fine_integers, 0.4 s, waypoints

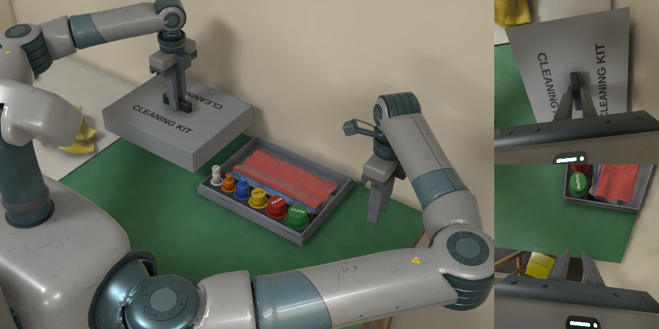R 637 -313 142, 0 0 -100, 100 0 0, 29. L 699 299 139, 0 0 -100, 100 0 0, 18. Base. Camera -268 -618 1048, 62 44 -65, 58 -81 0
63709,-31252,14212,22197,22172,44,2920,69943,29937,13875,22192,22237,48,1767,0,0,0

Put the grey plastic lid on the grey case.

63700,-31285,14194,22198,22174,48,2920,69992,14537,16758,22187,22233,63,7,-2,1,-2
